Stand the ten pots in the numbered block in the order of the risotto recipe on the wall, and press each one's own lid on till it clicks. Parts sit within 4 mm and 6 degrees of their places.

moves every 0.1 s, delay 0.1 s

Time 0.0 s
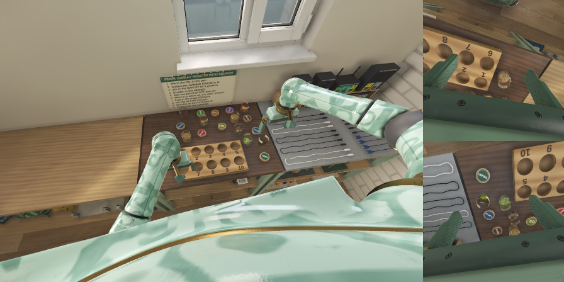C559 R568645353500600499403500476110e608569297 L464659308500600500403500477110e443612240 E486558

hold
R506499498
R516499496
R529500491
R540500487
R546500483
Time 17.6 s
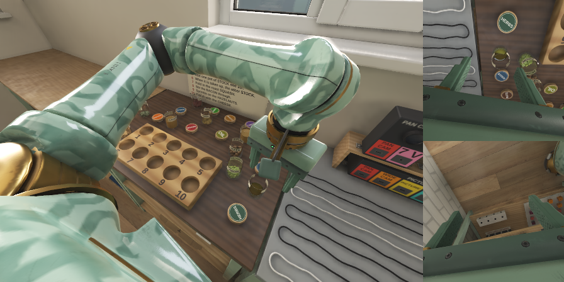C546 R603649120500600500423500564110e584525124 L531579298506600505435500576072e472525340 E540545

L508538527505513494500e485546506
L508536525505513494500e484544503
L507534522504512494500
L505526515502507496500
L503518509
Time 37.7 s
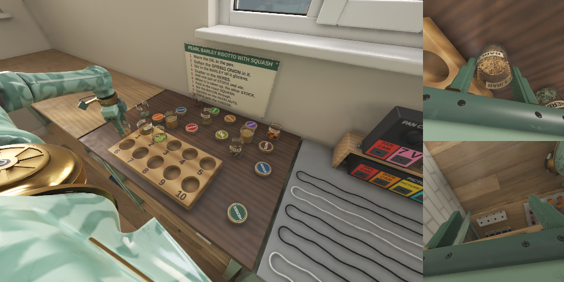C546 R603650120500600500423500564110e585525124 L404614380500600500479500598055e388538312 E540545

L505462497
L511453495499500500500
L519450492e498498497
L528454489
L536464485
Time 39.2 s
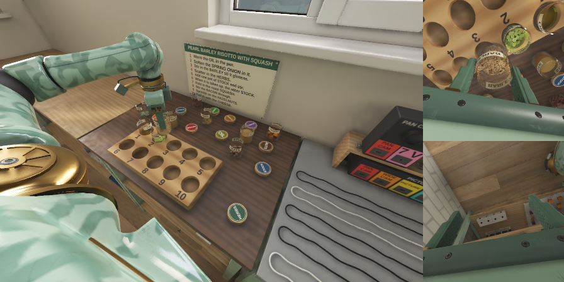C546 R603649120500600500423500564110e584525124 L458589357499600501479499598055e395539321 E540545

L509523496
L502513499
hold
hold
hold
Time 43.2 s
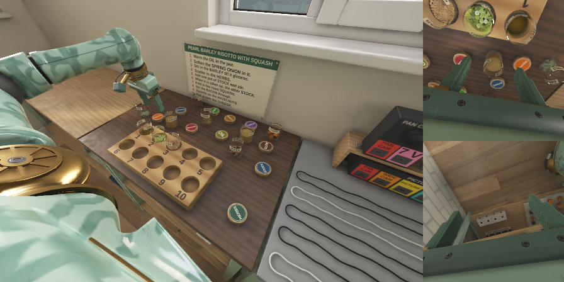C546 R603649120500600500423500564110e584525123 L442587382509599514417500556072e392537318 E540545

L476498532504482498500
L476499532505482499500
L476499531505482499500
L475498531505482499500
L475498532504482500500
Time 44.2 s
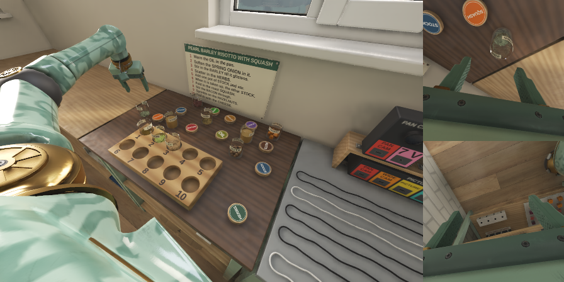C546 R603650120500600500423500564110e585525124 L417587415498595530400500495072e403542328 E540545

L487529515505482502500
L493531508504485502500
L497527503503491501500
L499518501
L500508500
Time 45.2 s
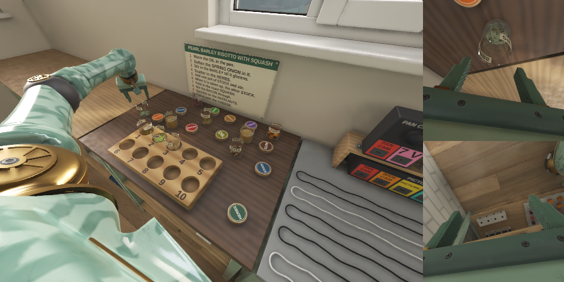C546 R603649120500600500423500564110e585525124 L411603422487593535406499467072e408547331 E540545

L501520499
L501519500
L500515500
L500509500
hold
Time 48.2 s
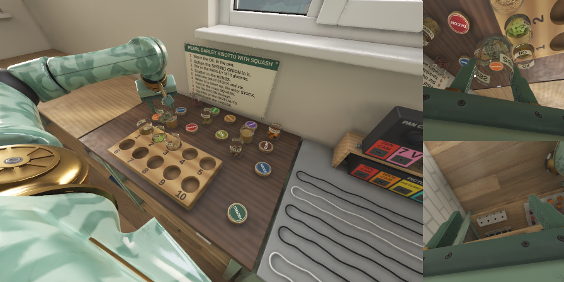C546 R603649120500600500423500564110e585525124 L456583371487592537406500467055e396539322 E540545

L536498460e521508519
L535505461e526507520
L534512463499500500500
L528524469
L521531477
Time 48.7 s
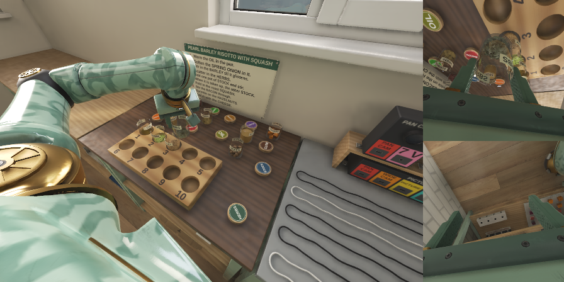C546 R603649120500600500423500564110e584525124 L474585350487592536406500467055e408544331 E540545

L511529487
L504522494
L501512498
hold
L500499500
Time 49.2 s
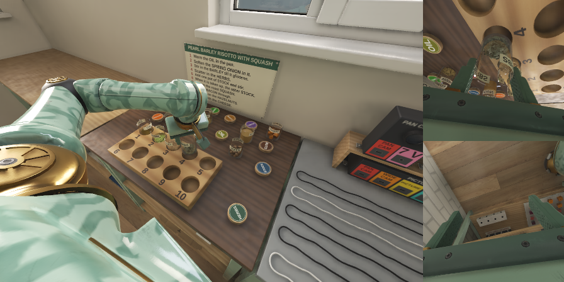C546 R603649120500600500423500564110e584525123 L478597345488593535406500467055e413549334 E540545

hold
hold
hold
hold
L499499500
hold
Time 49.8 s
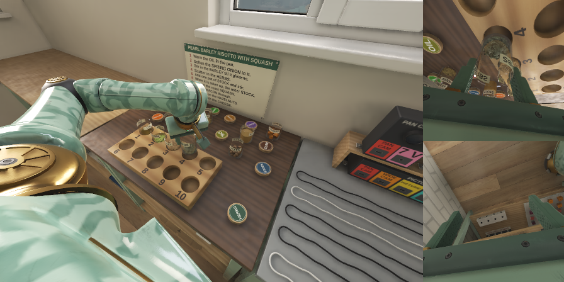C546 R603649120500600500423500564110e584525123 L478597345488593535406500467055e413549334 E540545

hold
hold
L499505501
L498510501
L498513501
L499515501
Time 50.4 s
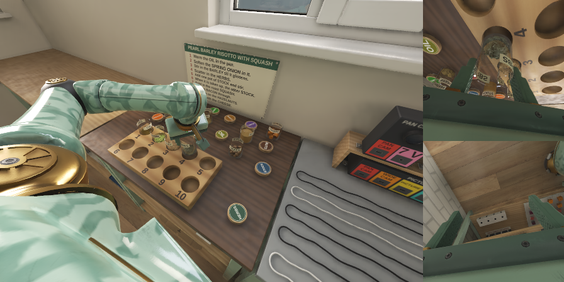C546 R603649120500600500423500564110e584525123 L478599346488593535406500467055e413550334 E540545

L500516500
L500515500
L499513500
L499510500
L499505500
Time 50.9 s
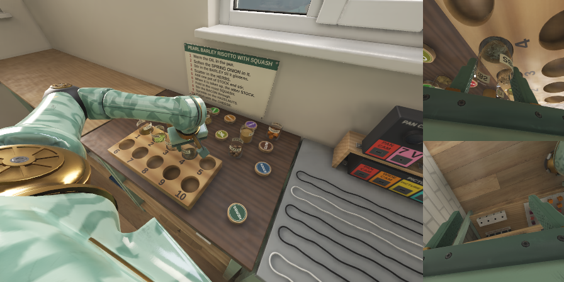C546 R603649120500600500423500564110e584525124 L478607346488593535406500467055e412553333 E540545

hold
hold
hold
L499502500500500501513
L499500500
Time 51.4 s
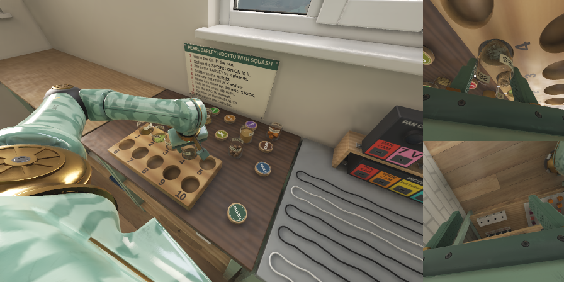C546 R603649120500600500423500564110e584525124 L478608346488593535406500467055e412553333 E540545

L500490500500502500500
L500479499499505499500
L501471499497510499500
L503466500496515499500
L506465502495518499500
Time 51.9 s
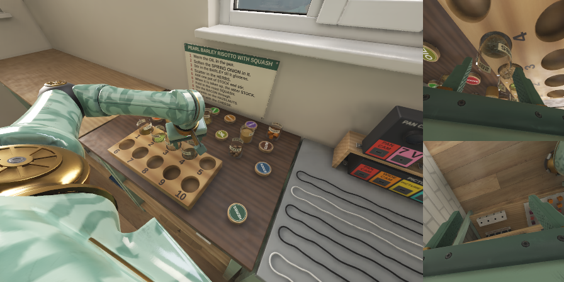C546 R603649120500600500423500564110e584525124 L478601346491593535403500474068e411550333 E540545

L510467503495518500504
L517474507496518500500
L524481511496518500500
L529491513495518500500
L532498515495519501500
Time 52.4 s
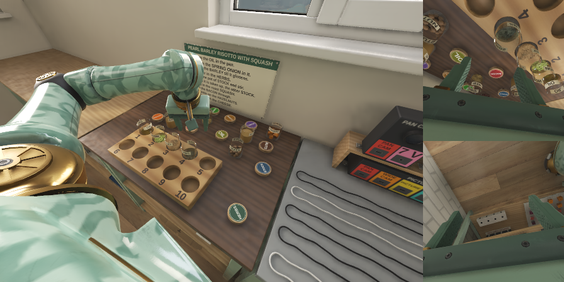C546 R603649120500600500423500564110e584525124 L485586349502596528400499508072e413547335 E540545

L532502515496519501500
L532503515496518501500
L532504515496518501500
L532503515497518501500
L531503515497518502500
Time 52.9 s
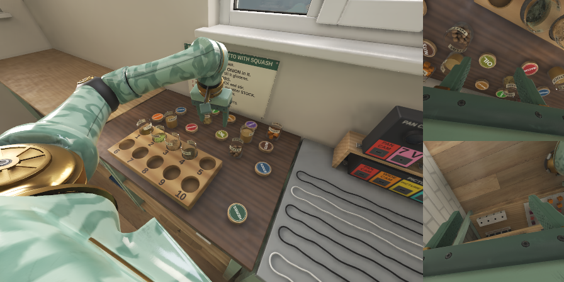C546 R603649120500600500423500564110e584525124 L502586357507598517409500541072e429552341 E540545

L530503515497518502500
L531503515497518502500e538510503
L530503515497518502500
L530504515498518503500
L530504516498518503500
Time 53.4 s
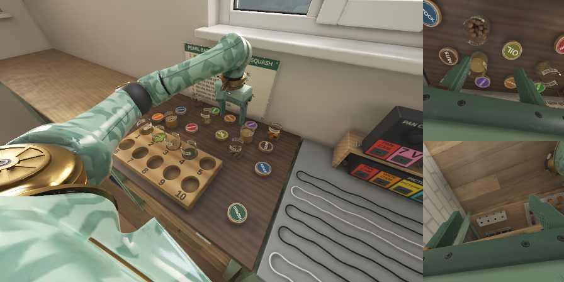C546 R603649120500600500423500564110e584525123 L519588365507599507428500569072e449556343 E540545

L530506515498518503500
L528510514499518504500
L521518511499518504500
L514525508499517504500
L507527505500512502500
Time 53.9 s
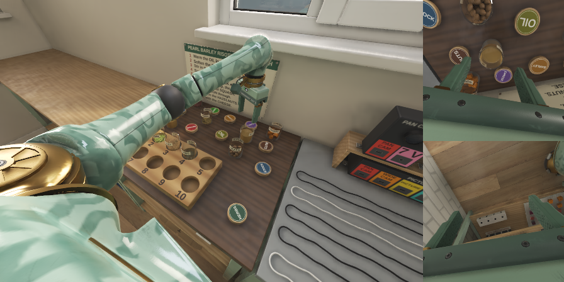C546 R603649120500600500423500564110e584524124 L534593372502600500456501590072e471557340 E540545

L502523502501506501500
L499514500
hold
hold
L499500500500500500500
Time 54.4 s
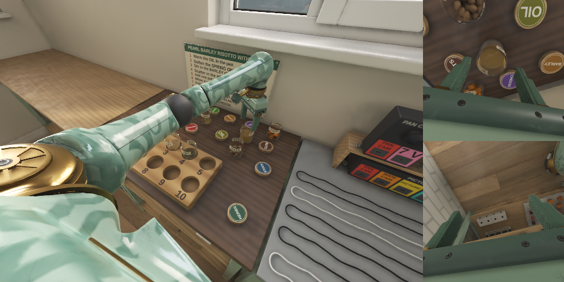C546 R603649120500600500423500564110e584525124 L536602374499600500466500594072e475561338 E540545

hold
L500501500
L502505499
L503510499500501499500
L502516499e502512495
L501519499
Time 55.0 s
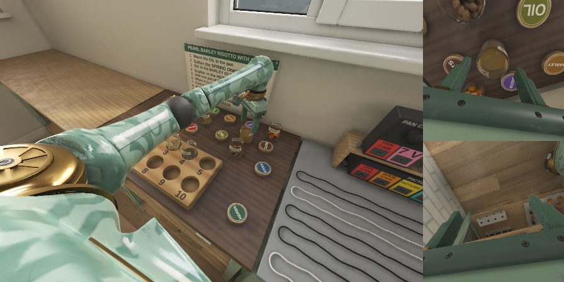C546 R603649120500600500423500564110e584525124 L537606373500600500467500594072e475563337 E540545

L500518499
L500514500
L500508500
L500503500
L500501500
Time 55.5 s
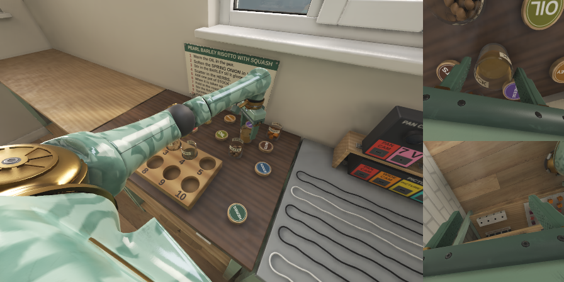C546 R603649120500600500423500564110e584525123 L537613373500600500467500594072e476567335 E540545

hold
hold
L499499500500500500468
hold
hold
L500500500
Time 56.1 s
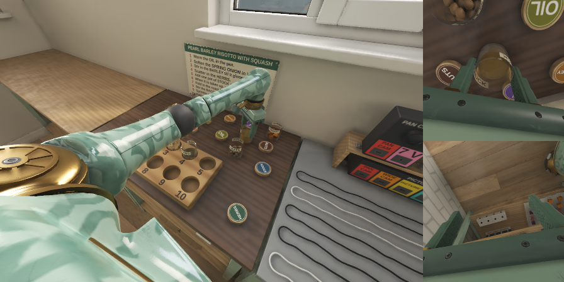C546 R603649120500600500423500564110e584525124 L537613373500600500467500594055e476568335 E540545

hold
hold
L500490499
L499478498
L495464496501500500500
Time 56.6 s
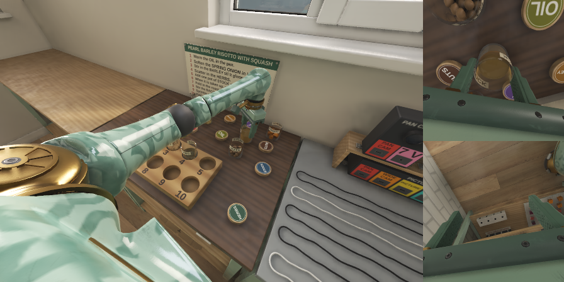C546 R603649120500600500423500564110e584525123 L537612373500600500467501594055e476567335 E540545

L490456491
L483457484
L476466477
L468480471
L464492466
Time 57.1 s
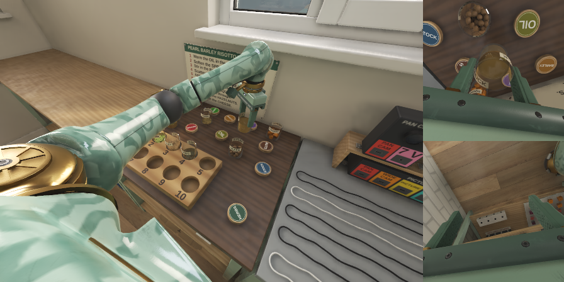C546 R603649120500600500423500564110e584525123 L530593367501600501467499594055e466559341 E540545

L462501464
L462505464
L462506463e458502496
L462506463e459502494
L463507465e461500493
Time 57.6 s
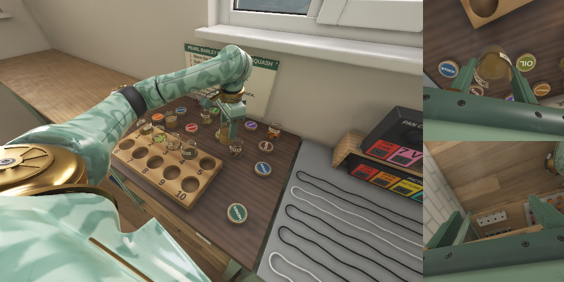C546 R603649120500600500423500564110e584525123 L513592350501600501467499594055e441558342 E540545

L466508468e465498492
L475509476e474500492
L484509485
L492505493
hold
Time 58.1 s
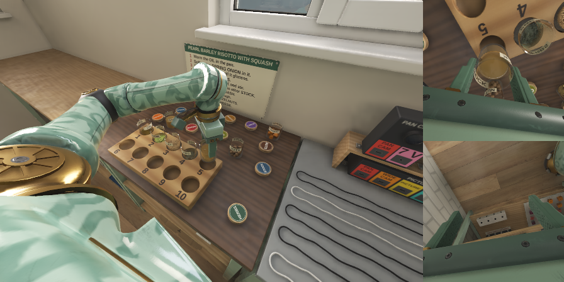C546 R603649120500600500423500564110e585525124 L496597334500600501467499595055e425558338 E540545

hold
L500500499
L500501499
L500505500
L501509500499499500500
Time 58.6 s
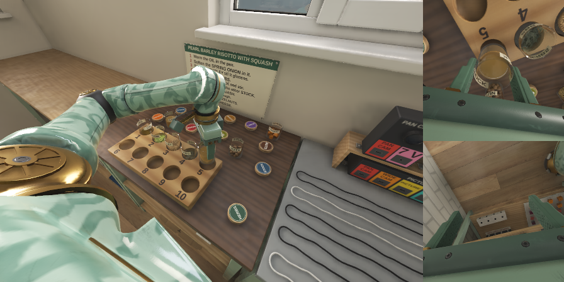C546 R603649120500600500423500564110e585525124 L495598333500600501467499595055e425559338 E540545

L501513500
L500515500500500500500
L500516500
L500515500
L500513500
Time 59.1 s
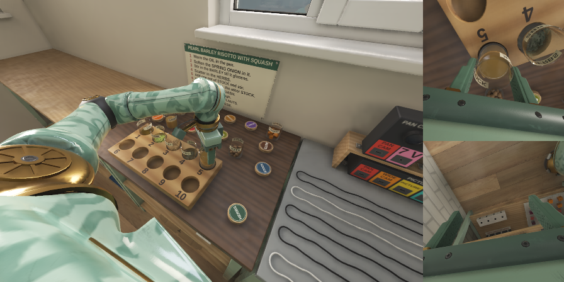C546 R603649120500600500423500564110e585525124 L495605334500600500467500594055e424563336 E540545

L500510500
L499505500
L499502500
hold
hold
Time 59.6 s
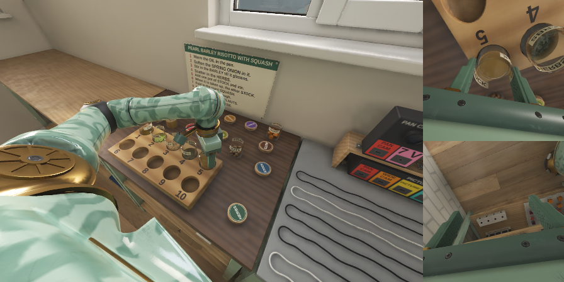C546 R603650120500600500423500564110e585525124 L495609334500600500467500594055e424565336 E540545

L499503500500500500513
L499501500
L500490500
L499477501500499500500
L497465504500498500500
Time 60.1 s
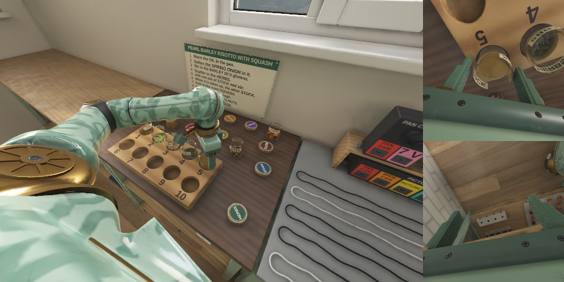C546 R603649120500600500423500564110e585525123 L495609333500600500467500594068e424564336 E540545

L494458509500497500500
L488465516500496500500
L483477523500496500504e487488497
L477491532500496500500
L473502538500496500500
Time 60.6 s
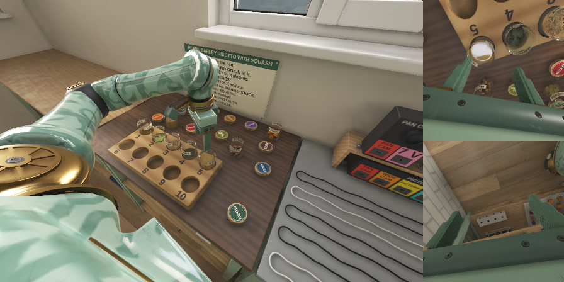C546 R603650120500600500423500564110e585525124 L491591341500600500462500592071e421554337 E540545

L471507541500496500500
L470508542500495500500
L470508543501495500500
L470508543501496501500
L470508543501496501500
